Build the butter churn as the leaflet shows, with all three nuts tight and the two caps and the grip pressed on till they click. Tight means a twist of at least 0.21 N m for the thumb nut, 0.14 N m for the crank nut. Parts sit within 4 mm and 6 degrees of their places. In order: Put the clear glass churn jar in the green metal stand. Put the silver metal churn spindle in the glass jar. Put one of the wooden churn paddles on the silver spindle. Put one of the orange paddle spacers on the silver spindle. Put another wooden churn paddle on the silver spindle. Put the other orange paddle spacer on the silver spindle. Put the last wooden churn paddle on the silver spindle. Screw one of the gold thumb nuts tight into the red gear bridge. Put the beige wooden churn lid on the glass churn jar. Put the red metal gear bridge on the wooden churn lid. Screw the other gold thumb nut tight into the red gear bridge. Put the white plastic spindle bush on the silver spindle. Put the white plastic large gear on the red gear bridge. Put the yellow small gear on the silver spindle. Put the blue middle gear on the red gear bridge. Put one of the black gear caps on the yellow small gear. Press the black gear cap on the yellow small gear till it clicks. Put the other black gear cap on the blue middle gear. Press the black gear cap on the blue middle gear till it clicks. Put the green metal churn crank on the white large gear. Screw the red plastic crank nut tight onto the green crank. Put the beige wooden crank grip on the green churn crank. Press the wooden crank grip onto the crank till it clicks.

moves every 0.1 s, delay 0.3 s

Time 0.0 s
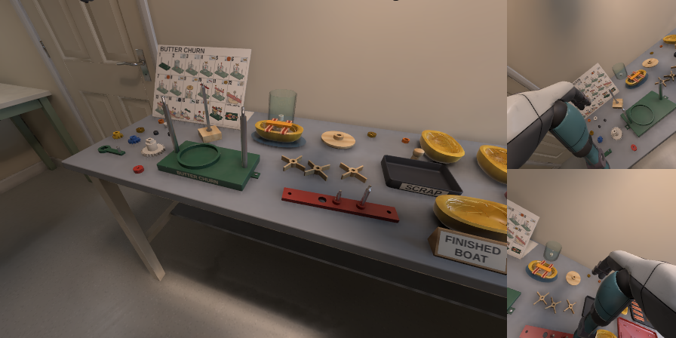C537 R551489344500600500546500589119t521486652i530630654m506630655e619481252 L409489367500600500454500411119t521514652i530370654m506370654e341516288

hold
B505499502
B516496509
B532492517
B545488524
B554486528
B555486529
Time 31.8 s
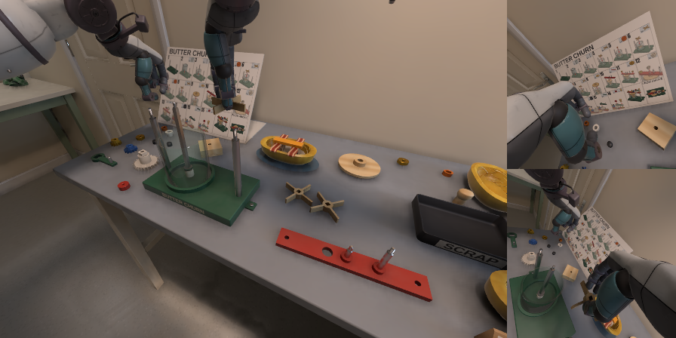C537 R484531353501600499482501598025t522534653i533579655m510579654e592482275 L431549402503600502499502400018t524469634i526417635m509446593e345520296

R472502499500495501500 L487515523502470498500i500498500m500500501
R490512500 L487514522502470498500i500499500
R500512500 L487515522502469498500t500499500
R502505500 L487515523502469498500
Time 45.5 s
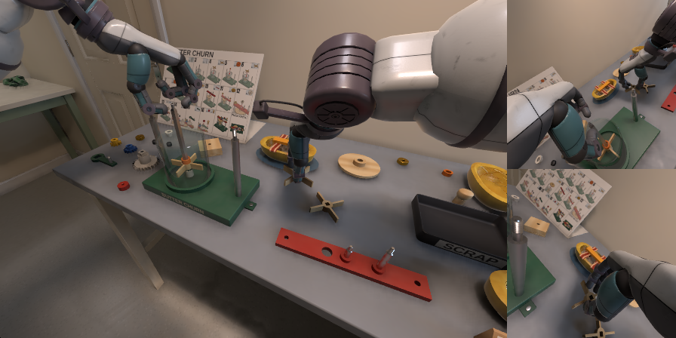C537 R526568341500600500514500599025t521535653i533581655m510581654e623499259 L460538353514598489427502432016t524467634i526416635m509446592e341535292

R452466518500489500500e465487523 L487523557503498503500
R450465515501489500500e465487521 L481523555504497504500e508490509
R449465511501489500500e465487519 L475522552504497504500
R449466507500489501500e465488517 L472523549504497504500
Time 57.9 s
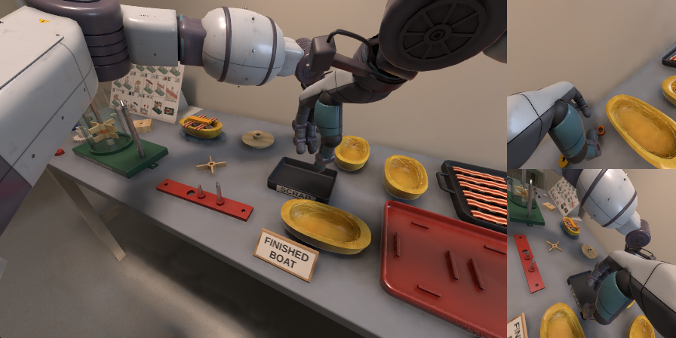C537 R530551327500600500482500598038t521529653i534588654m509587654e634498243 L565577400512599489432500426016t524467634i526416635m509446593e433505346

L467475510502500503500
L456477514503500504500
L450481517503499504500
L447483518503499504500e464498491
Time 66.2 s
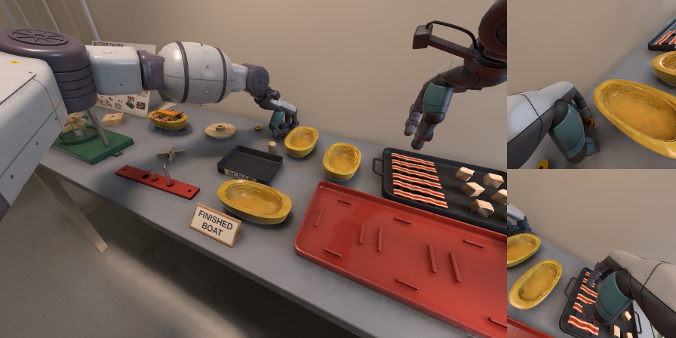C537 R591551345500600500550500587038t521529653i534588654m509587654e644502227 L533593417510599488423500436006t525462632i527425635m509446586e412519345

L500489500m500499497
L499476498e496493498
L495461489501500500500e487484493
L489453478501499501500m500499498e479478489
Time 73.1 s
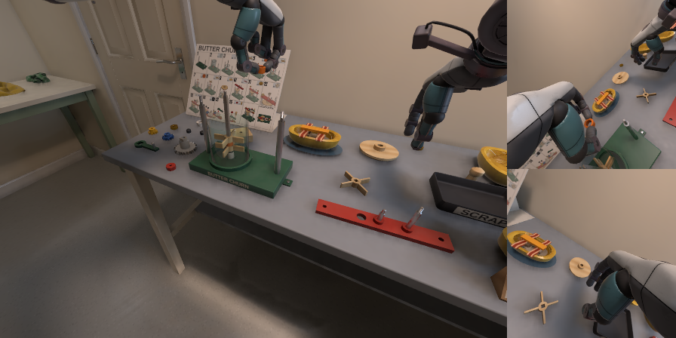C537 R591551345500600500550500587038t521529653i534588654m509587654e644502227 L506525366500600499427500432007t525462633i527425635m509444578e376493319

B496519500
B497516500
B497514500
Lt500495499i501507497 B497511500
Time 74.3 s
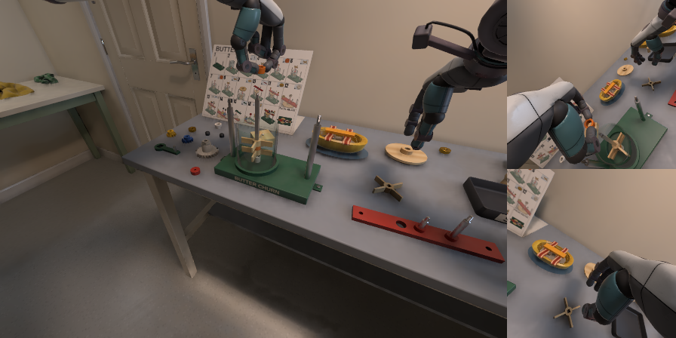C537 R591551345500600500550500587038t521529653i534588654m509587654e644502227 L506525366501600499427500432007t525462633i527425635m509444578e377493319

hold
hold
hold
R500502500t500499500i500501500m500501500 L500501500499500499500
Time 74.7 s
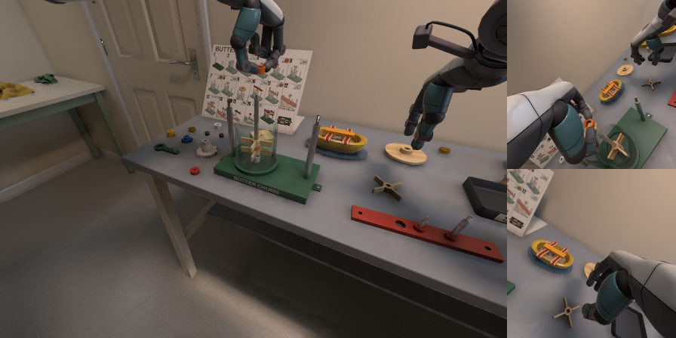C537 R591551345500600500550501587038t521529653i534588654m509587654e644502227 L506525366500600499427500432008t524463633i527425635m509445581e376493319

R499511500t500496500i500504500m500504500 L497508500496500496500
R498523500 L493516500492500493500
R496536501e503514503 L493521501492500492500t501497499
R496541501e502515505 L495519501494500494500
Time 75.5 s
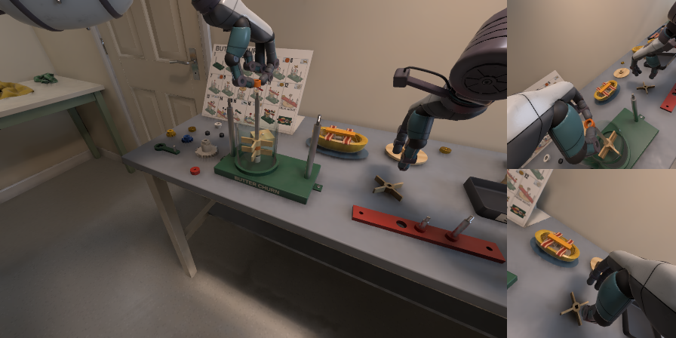C537 R589566345500600499550501587046t521525653i534591654m509591654e645508229 L504533366511599488427500432007t524463633i527425635m509445582e371501318

hold
R500500500
hold
hold
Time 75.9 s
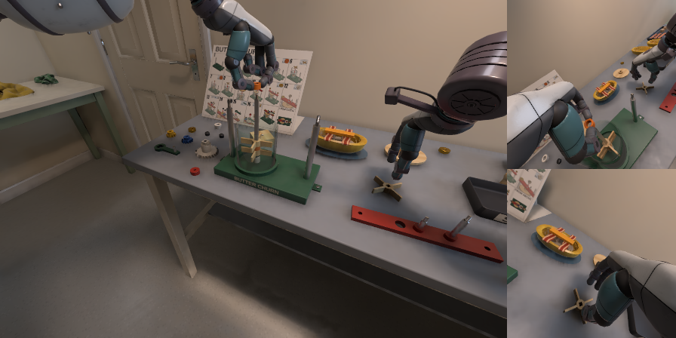C537 R589571345500600500550501587046t521525653i534591654m509591654e646511230 L504534366511599488427500432007t524463633i527425635m509445582e370501318

hold
R501499499
hold
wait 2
R499510500500501500500 L502505500500500501500
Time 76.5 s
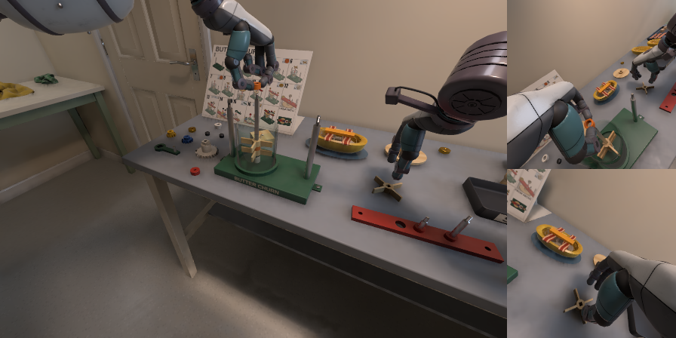C537 R589571345500600499550501587046t521525653i534591654m509591654e646511229 L504534366511599488427500432007t524463633i527425635m509445582e370501318

R499520500 L503510500
R500528500500501500500 L503512501
R501529500e501512503 L501510501
R500525500e501507502 L500510500
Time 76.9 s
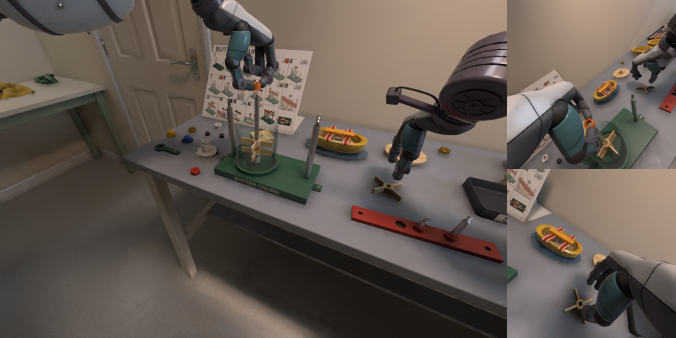C537 R589572345500600500550500586046t521525653i534591654m509591654e646511230 L505534366511599488427500432007t524463633i527425635m509445582e371501319

R499516500 L499511500501500500500
R499507500 L500516500
L500523500
L500528500
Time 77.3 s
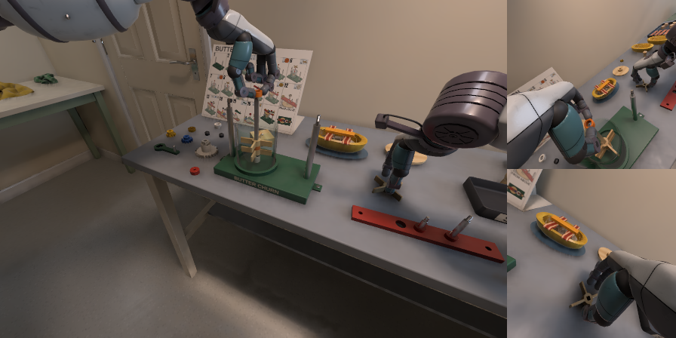C537 R589583344500600499551501586046t521525653i534591654m509591654e646516231 L505539366510599488427499432007t524463633i527425635m509445582e371502319

L500529500e498512502
L500523500
L500515500
L500506500500500500500
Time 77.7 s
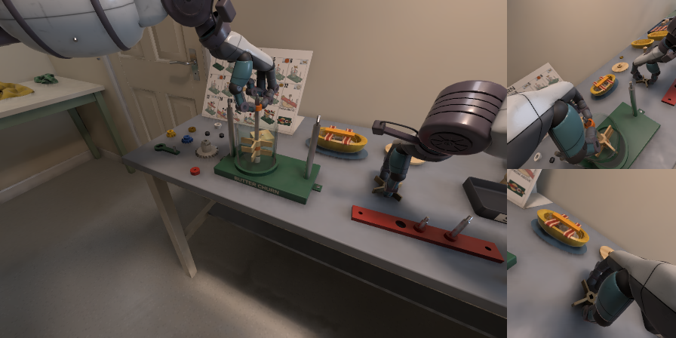C537 R589585344500600500551500586046t521525653i534591654m509591654e646517231 L505548366510599489427500432007t524463633i527425635m509445582e370505319

hold
hold
hold
hold
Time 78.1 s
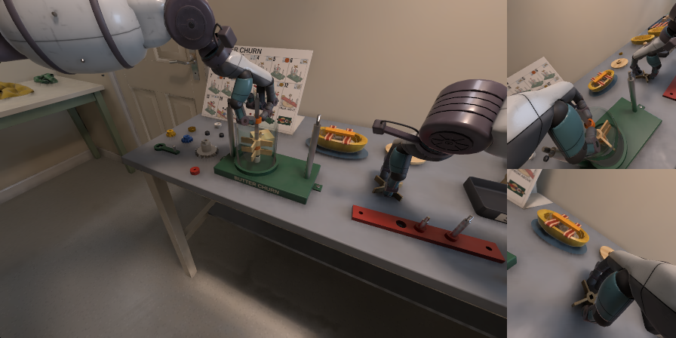C537 R589585344500600500551500586046t521525653i534591654m509591654e646517231 L505555366510599489427500432007t524463633i527425635m509445582e369507320

R500501500
hold
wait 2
Rt500504500i500497500m500497500
Rt500505500i500496500m500495500
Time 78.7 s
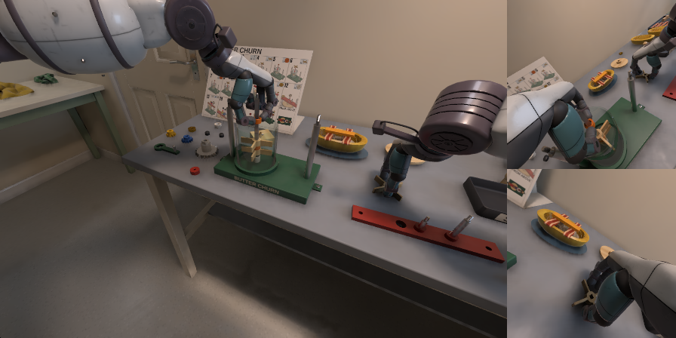C537 R589585344500600500551501586046t521525653i534591654m509591654e646517231 L505555366510599489427500432007t524463633i527425635m509445582e369507320

Rt500505500i500496500
Rt500504500i500496500m500495500
Rt500503500i500496500m500495500
Rt500503500i500496500m500495500
Rt500503500i500496500m500495500
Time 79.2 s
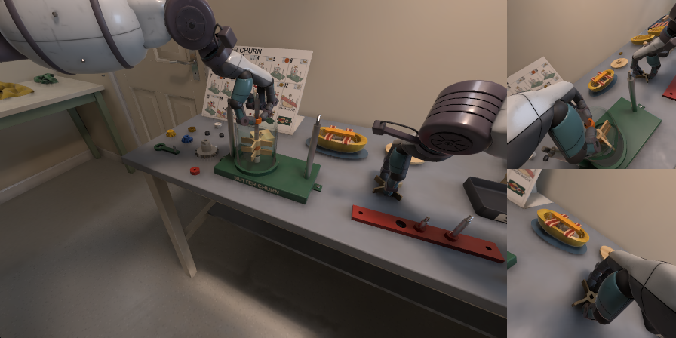C537 R589585344500600500551500586036t521530653i534587654m509586654e646517231 L505555366510599489427500432007t524463633i527425635m509445582e369507320

Rt500503500i500496500m500495500
Rt500501500i499500500m500499500
Rt501507499i499498500m500498499
Rt501512497i499496499m500496498
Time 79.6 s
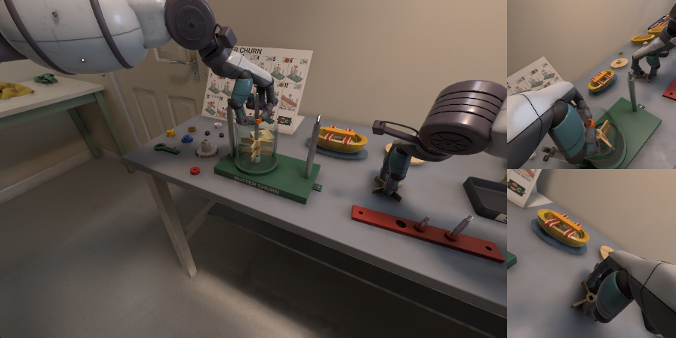C537 R589585344500600500551500586029t521532653i534583654m509581655e646517231 L505555366510599489427500432007t524463633i527425635m509445582e369507320

Rt501513497i500494499m500495498
Rt501514497i500492498m499493498
Rt501513497
hold
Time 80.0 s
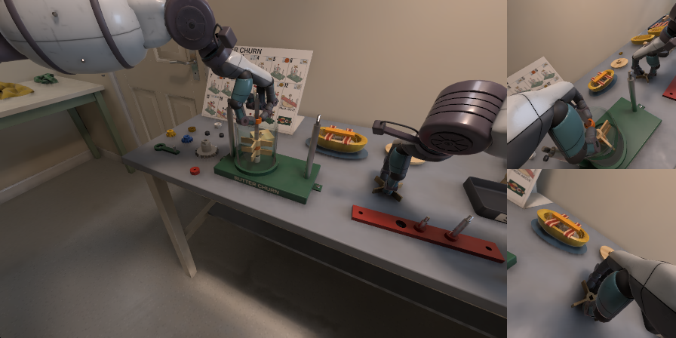C537 R589585344500600500551500586026t522534653i533582655m509580654e646517231 L505555366510599489427500432007t524463633i527425635m509445582e369507320

hold
R500495501 Lt500498500i500501500
R500489501 Lt499500500i500501500
R500486500 Lt500501500i500499500
R499483500
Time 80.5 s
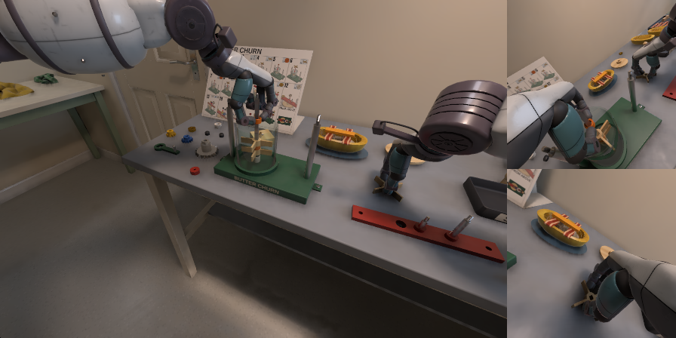C537 R589585344500600500551500586025t521535653i533581654m509580655e646517231 L505555366510599489427500432007t524463633i527425635m509445582e369507320

R495470504500498500500e496484501 Lt501501500i500499500
R489457509500496500500e492478506 Lt500502500i500499500
R478452516500493500500e488476513 L500500500t500506500i499494500
R468455522500489500500e483479522 L500498500t500508500i499490500m500500505
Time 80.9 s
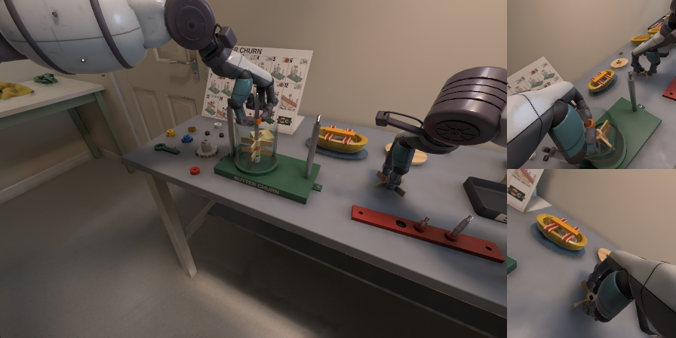C537 R589580344500600500551500586025t521535653i533581654m509580655e646515231 L505555366510599489427500432009t524464633i526424635m509445582e369507320

R461463528500486500500e479483529 L500490500t500506500i499491500m500500507
R456470532500484500500e477487532 L499478500t500502500m500500507
R454472531500484500500e476489532 L500460500t500499500m500500505
R452472528500484500500e475492532 L498450502m500500504
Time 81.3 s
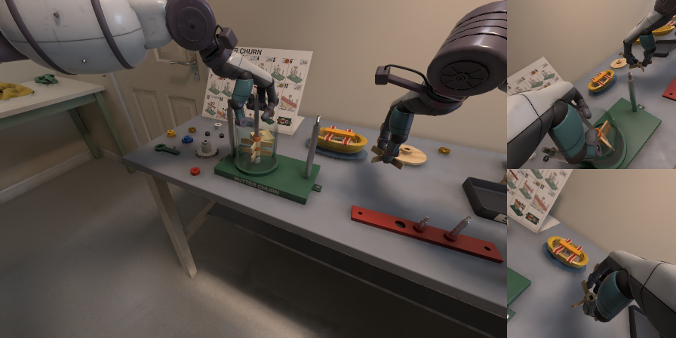C537 R580562351500600500542500591025t521535653i533581654m509580655e641506236 L505555366510599489427500432018t524470633i526418635m509446583e370507320

R450472523501483500500e474491530 L489453510500499501500
R448472519501483501500e474490527 L479466520501498501500
R446472514501483501500e473490526 L468493530501496501500
R444473509500483500500e474491523 L462517537501495502500
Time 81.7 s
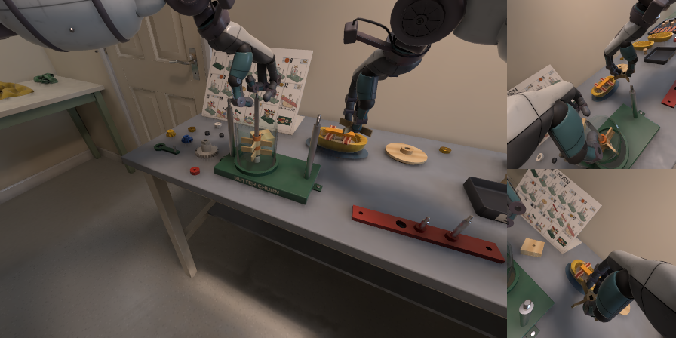C537 R561549364500600499520501598025t521535653i533581654m509580655e630500250 L505540366510599489427500432022t524471633i525413635m509446591e371502319

R444474503500483500500e475492521 L459531540501495502500
R444474498500483501500e475491519 L459532540502495502500
R445473495501484501500e475492518 L460531538503495502500
R446474493500484501500e473492518 L460531537502495503500
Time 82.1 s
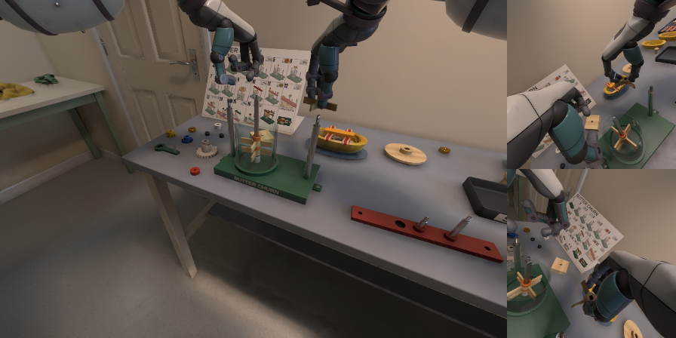C537 R538537370500600499494501600025t521535653i533581654m509580655e619496262 L493535378509599491430499428022t524471633i525413635m509446593e367504317

R450480493500486501500e475493516 L460531538502496503500
R458488495500488500500 L460531540502496503500
R475503497500493500500 L461532539502495502500
R492513499500497501500 L461531539503495502500
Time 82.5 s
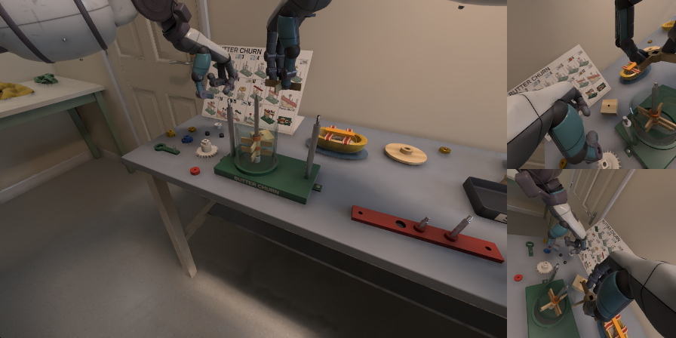C537 R515526369500600499470501595025t521535653i533581654m509580655e608492270 L476548395506600493436499424022t524471633i525413635m509446593e361512314

R501512500 L461531538503495503500
L462529538503495503500e500512503
L464528534502496502500e501509503
L469527529502496501500e501506502
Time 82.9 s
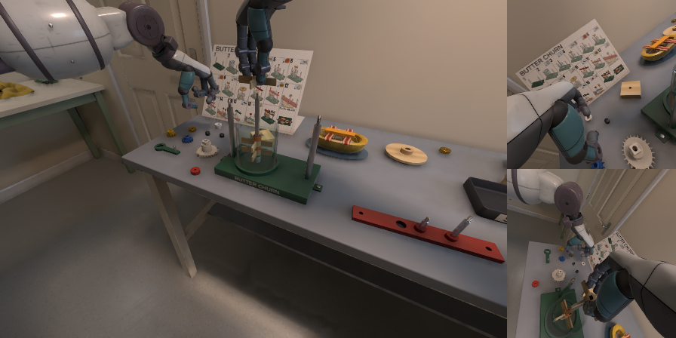C537 R503525367500600500459500591025t521535653i533581654m509580655e602493274 L459561412504600496441499419022t524471633i525413635m509446593e360517313

L481522519e502504503
L492518509501499501500e501504502
L499510503e501503502
hold
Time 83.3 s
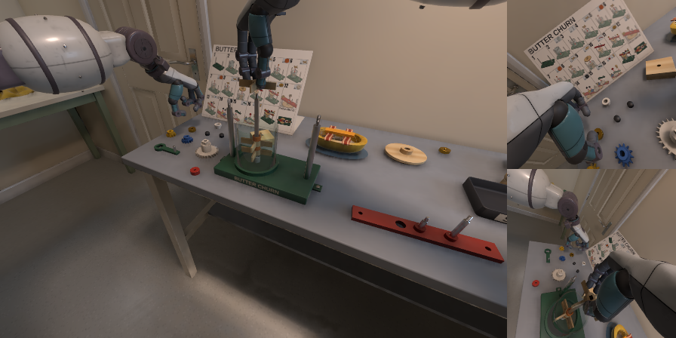C537 R503526367500600500459500591025t521535653i533581654m509580655e603494274 L444573427501600499446500416022t524471633i525413635m509446593e360520314

hold
hold
R500505500500499500500 L502509500t500501500i500499500
R500510500500497500500 L504519500
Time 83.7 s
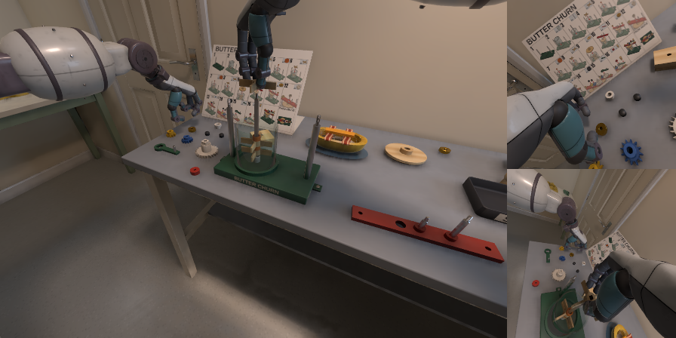C537 R503526367500600500459500591025t521535653i533581654m509580655e603494274 L441579429500600499447499415022t524471633i525413635m509446593e360522315

R500513500 L504527501
R500511500 L503528501
R500511500t501513497i500494498m500492497e502501499 L501524500
R500513500 L500515500
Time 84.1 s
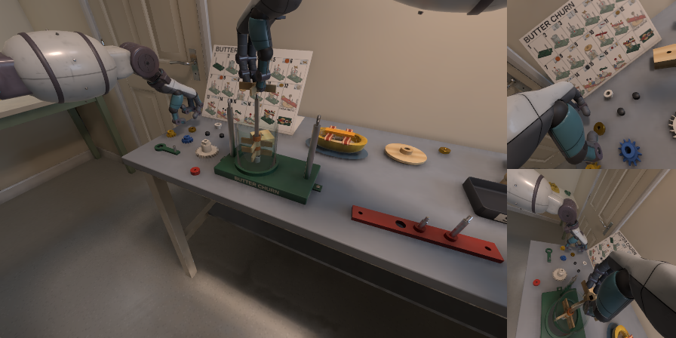C537 R503528367500600500457500590025t521535653i533581654m509580655e603495275 L442582430500600499447500415023t524472633i525412635m509446593e360522315

R499520499 L500507499
R500529500 L500502500
R501534500
R500533500e505515502
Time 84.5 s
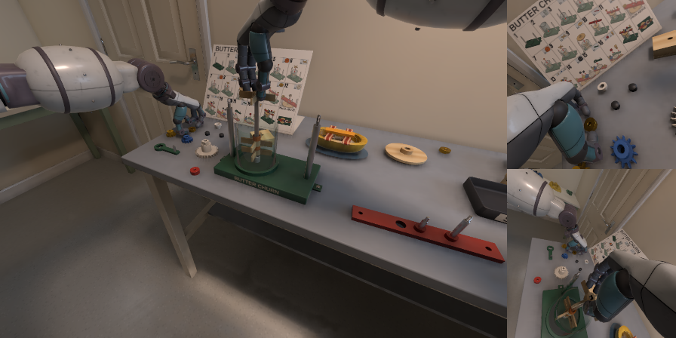C537 R503533367500600500457500590025t521534653i534581654m510579655e604497275 L443592430500600499447500415023t524472633i525412635m509446593e361524316

R499526500e504511501 Li499499500
R500517500e502507501
R500508500e501502500 Li499498501
L500501500
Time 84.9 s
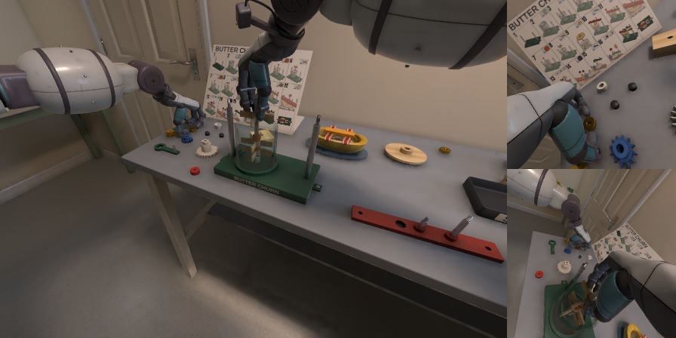C537 R503546367500600500457500590025t521534653i534581654m510579655e606503276 L443592430501600500447500415023t524472633i525413635m509446593e361524316

hold
hold
Lt500498500i500501501
Lt500495500i501504500
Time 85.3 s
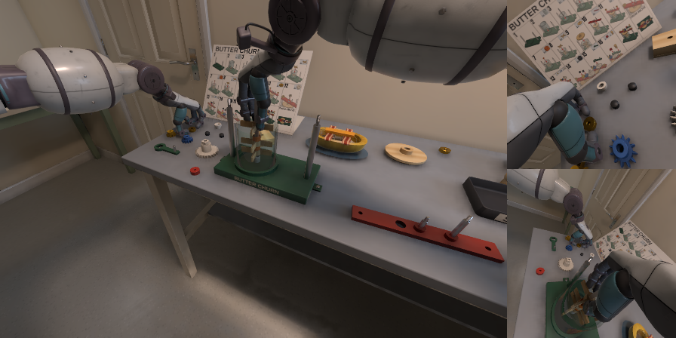C537 R503551367500600500457500590025t521534653i534581654m510579655e607505276 L443592430501600500447500415023t524472633i525412635m509446593e361524316

Li501505500
Li501505500
Lt500498500i500504500
Li500504501
Lt500498500i500504501
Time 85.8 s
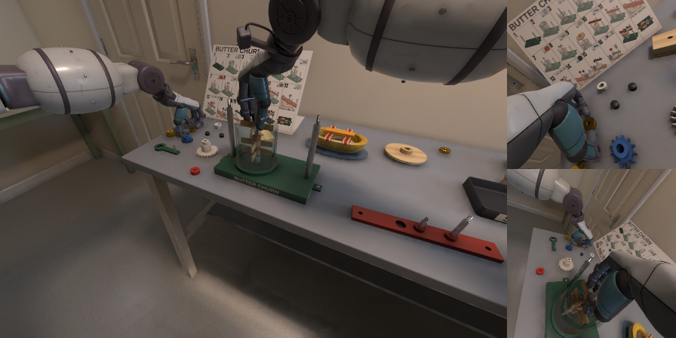C537 R503551367500600500457500590025t521534653i534581654m510579655e607505276 L443592430501600500447500415018t524468633i526415635m509446593e361524316

Lt500497500i501504501
Lt500501500i500501500
Lt500499499i500502499m500500499
Lt500496498i500504498m500501496
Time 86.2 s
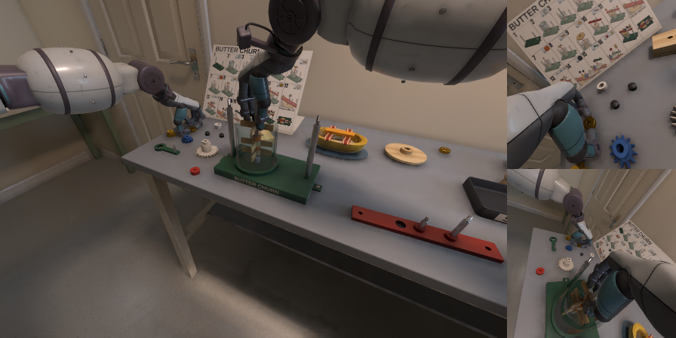C537 R503551367500600500457500590025t521534653i534581654m510579655e607505276 L443592430501600500447500415013t524466633i526420635m509446593e361524316

Lt501493498i501505498
Li501505498m500500496
Lt500494498i501507498m500500496
Lm500500496
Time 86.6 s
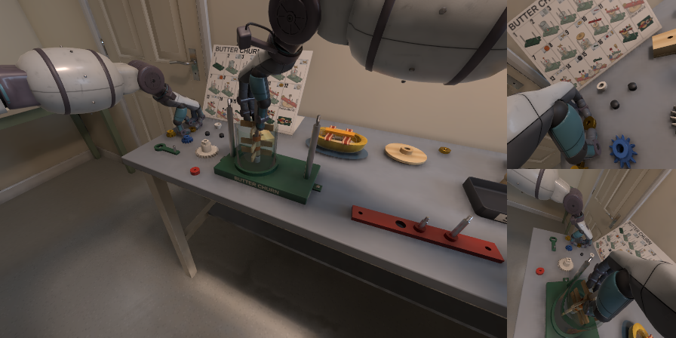C537 R503551367500600500457500590025t521534653i534581654m510579655e607505276 L443592430501600500447500415012t524466633i526421635m509446591e361524316

Lm500500496
Lt501494498m500500496
Rt501510498i500496500m499494498
Rt500503499i500499500m500498499 Lm500500497
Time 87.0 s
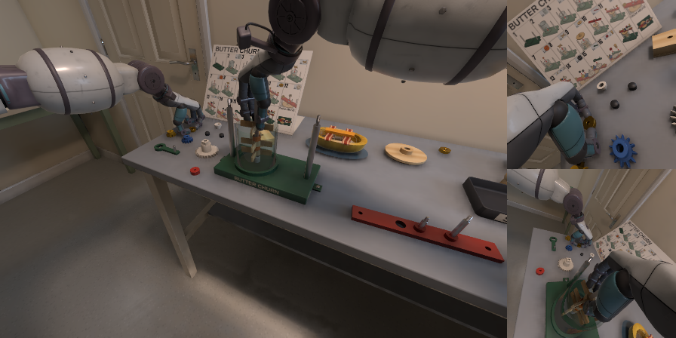C537 R503551367500600500457500590025t521534653i534581654m510579655e607505276 L443592430501600500447500415010t524465633i526422635m509446586e361524316

Rt500499500i500500499m500501500
Ri500501499 Lm500499498
Ri500501500m500501500
Rt500499500i500501501m500501500 Lm500498498
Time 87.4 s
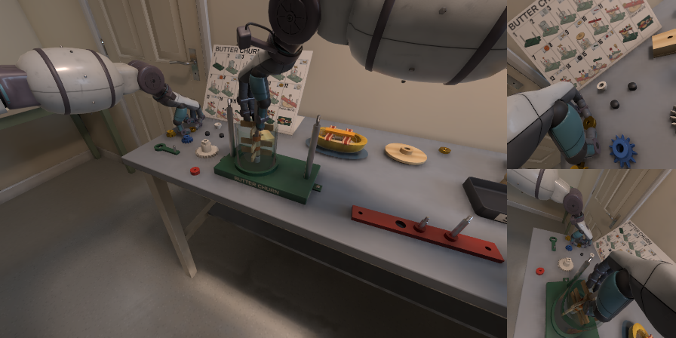C537 R503551367500600500457500590026t521534653i534582655m510580655e607505276 L443592430501600500447500415010t524465633i526422635m509446581e361524316

Rt500497500i500503500m500503500
Rt500495500i500505500m500505500
Rt500497500i500504500
Ri500501500m499504500
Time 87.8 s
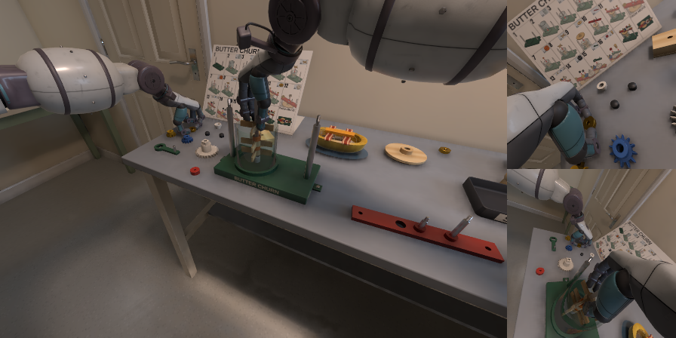C537 R503551367500600500457500590029t521532653i534583654m510581655e607505276 L443592430501600500447500415011t524465633i526422635m509445579e361524316

R500498500m499502500
R500489500
R500477500
R499462501
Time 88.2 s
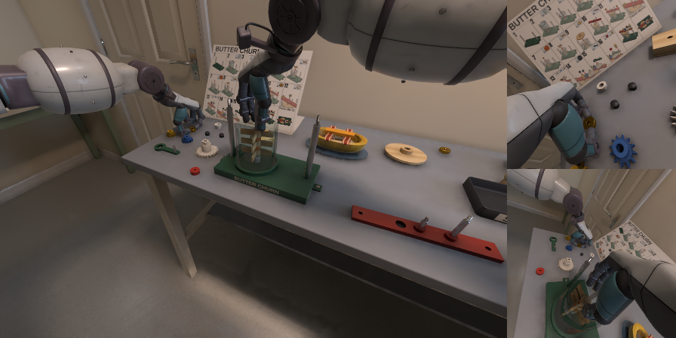C537 R503551367500600500457500590038t521529653i534587654m510587655e607505276 L443592430501600500447500415012t524465633i526422635m509444578e361524316

R502453501e493477496
R515460503500502500500
R532476504500503500500
R548497507499504500500
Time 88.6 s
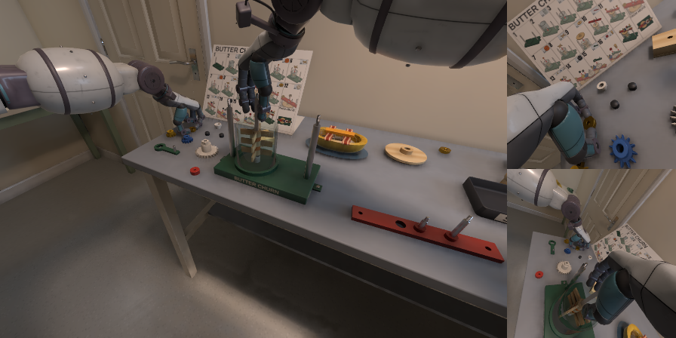C537 R503542367500600500457500590038t521528653i534587654m509588655e606502275 L443592430501600500447500415012t524465633i526422635m509444578e361524316

R558511509500505500500e529510481
R561518510500506500500e530514480
R560518509500506500500e528514480
R559519508500506500500e526516481
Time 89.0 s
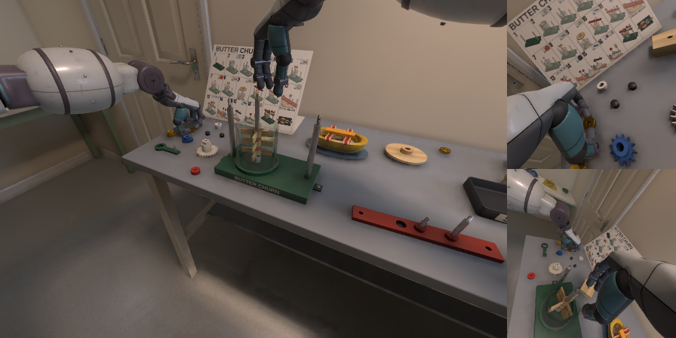C537 R515531369500600500460500592038t521528653i534587654m509588655e610498271 L443592430501600500447500415012t524465633i526422635m509444578e361524316

R559518509500506500500e523514482
R560519509500506499500e522514481
R560518509500505499500e520514482
R559518508500505500500e518515484
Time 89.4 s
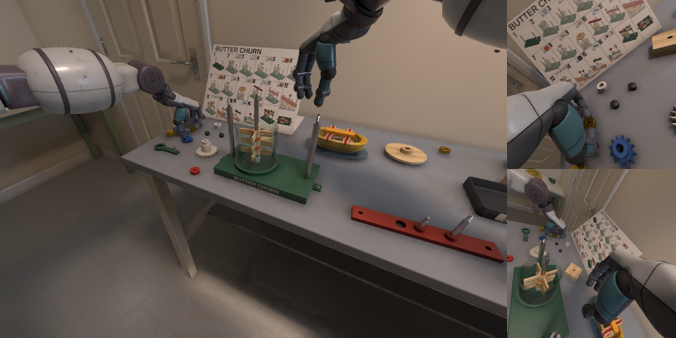C537 R540538372499600500468500595038t521528653i534587654m509588655e622504262 L443592430501600500447500415012t524465633i526422635m509444578e361524316

R559518509500506500500e516514485
R560519509500506499500e514514486
R560518509500506499500e512513488
R559518508500506500500e511511488
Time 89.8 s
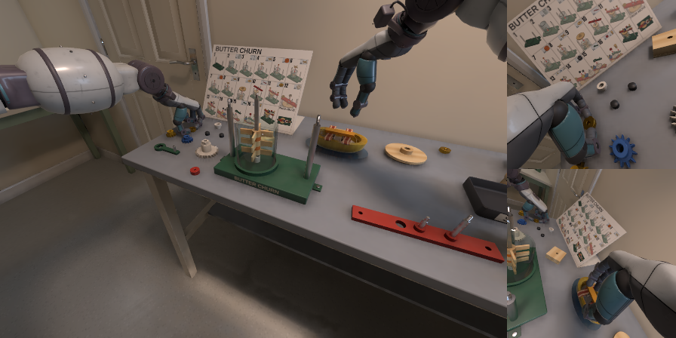C537 R566546376499600500476500597038t521528653i534587654m509588655e631510255 L443592430501600500447500415012t524465633i526422635m509444578e361524316

R559518508500506500500
R559519509500505499500
R558519509501505499500
R553518508501505499500e505510495
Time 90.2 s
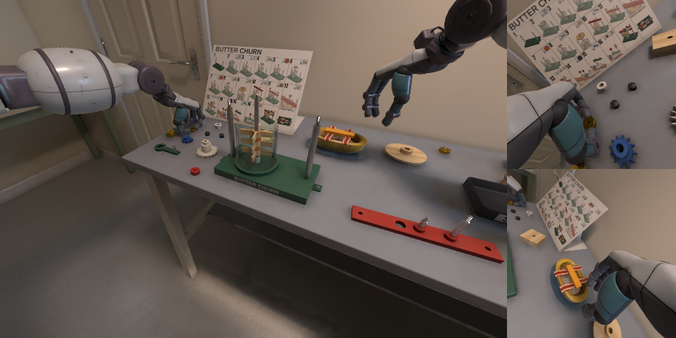C537 R591554379499600499485501599038t521528653i534587654m509588655e636516249 L443592430501600500447500415012t524465633i526422635m509444578e361524316

R545515506500505499500e503507496
R528515504e501506500
R513516503
R503510502
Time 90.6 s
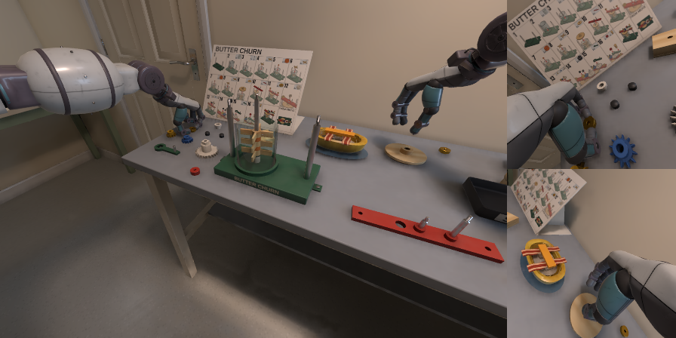C537 R616562382499600500492500600038t521528653i534587654m509588655e639522246 L443592430500600500447500415012t524465633i526422635m509444578e361524316

hold
hold
hold
R500500500
